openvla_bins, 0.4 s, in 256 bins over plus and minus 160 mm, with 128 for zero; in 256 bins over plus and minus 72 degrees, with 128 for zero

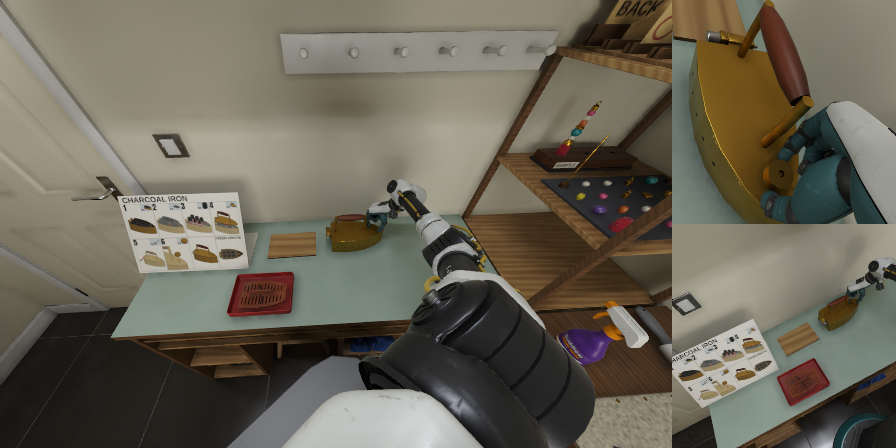R 158 12 926, -5 74 67, -81 -42 40, 18, tips 15 24 125, 15 70 126, 6 43 74, -10 40 66, -22 39 60. Base. Camera 761, 0 -70 -72

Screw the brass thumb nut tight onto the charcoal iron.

128 128 128 128 128 128 0 129 140 126 129 116 125 128 128 125 128 128 125 129 128 126 128 128 128
